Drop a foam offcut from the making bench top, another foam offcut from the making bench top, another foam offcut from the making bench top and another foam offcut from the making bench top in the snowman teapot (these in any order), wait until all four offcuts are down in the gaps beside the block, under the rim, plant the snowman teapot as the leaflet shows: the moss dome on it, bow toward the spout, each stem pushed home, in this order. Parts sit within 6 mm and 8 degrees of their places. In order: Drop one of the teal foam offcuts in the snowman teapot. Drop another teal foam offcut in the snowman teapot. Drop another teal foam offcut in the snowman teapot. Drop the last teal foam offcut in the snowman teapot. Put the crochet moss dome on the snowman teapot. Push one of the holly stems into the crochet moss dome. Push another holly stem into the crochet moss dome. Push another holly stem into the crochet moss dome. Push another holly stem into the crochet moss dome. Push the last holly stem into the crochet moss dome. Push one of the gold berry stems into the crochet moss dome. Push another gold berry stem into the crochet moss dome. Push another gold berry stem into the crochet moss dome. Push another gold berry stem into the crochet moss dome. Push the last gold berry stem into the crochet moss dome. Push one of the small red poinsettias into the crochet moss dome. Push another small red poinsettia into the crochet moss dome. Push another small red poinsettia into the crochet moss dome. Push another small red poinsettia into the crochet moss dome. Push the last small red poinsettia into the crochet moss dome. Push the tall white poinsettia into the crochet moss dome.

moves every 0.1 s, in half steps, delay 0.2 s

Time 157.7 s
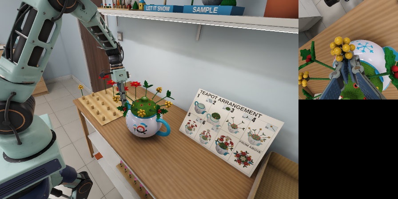C532 R470608416518594470458535584002e438490369

R511506502
hold
hold
hold
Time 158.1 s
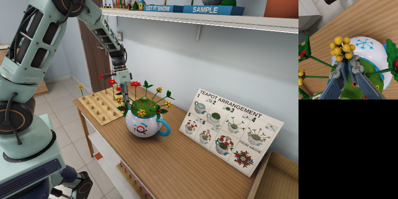C532 R473610417518594470458535584002e441492371

R500500500500500500511
hold
hold
hold
R499494503
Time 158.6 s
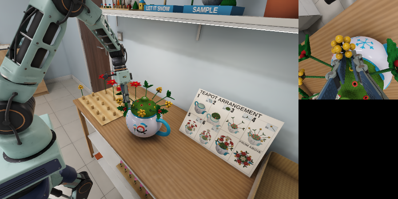C532 R473610417518594470458535584017e441492371

R498486505
R494474508
R491460511
R482444517501504497500
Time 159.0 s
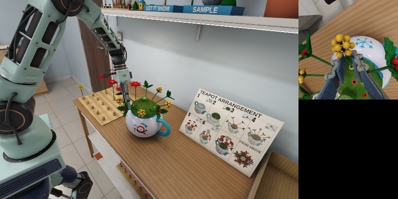C532 R473608418518594470458535584017e441491370

R472430522502510493500
R452430527506520487500
R431440532512532481500
R411460535519544476500
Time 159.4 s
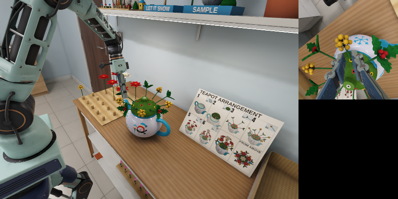C532 R468595422520594471464535587017e435488369

R396480542526554472500
R391500546531558472500
R387516552538564474500
R389530551543564477500
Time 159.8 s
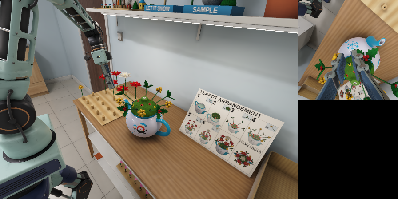C532 R448588431530593478503522598017e422482368

R393538552543562479500
R396542555547562482500
R395548557550562485500
R395552557553560488500
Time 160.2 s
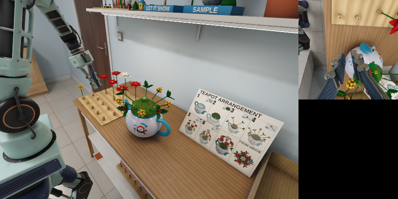C532 R424594442540591491548487587017e413483375

R401554557554558492500
R403556561557558495500
R408556564558556497500
R408560566561554500500
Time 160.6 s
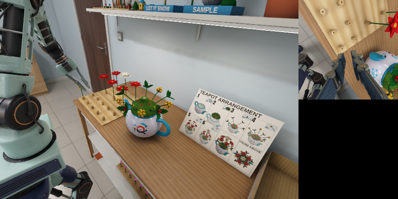C532 R402606456549587507576453545017e402489389

R410562569565552503500e417562559
R417562573565548505500e416570552
R425564577567546509500
R431564581570542512500
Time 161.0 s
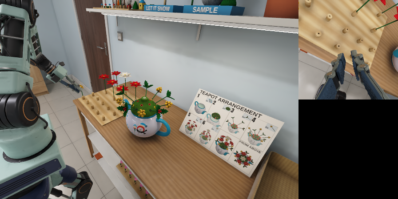C532 R382619471556579525582445488017e385501403

R437564587572538513500
R449562590569532516500
R464554585563524516500
R481540568551516512500
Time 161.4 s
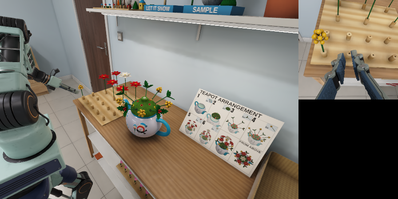C532 R367633489562565544574470440017e365521412

R492526549535510509500
R498514532521504505500
hold
hold
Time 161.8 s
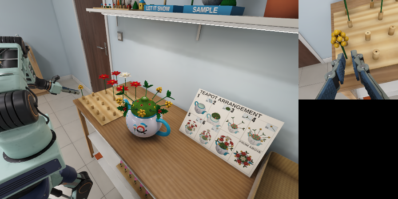C532 R362641502563554556567498426017e354539415

hold
hold
hold
R506504504
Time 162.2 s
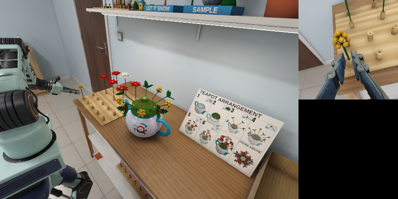C532 R362642503563553557568500426017e353540415

R510508509
R515514518
R519516523
R524520526
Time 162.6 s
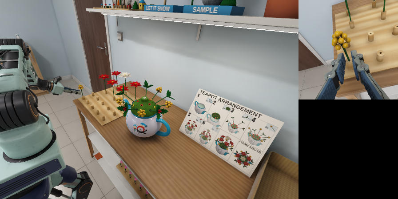C532 R364643505563553557568500426017e354541416

R522518526
R515514520501500502500
R510510511
R504504505
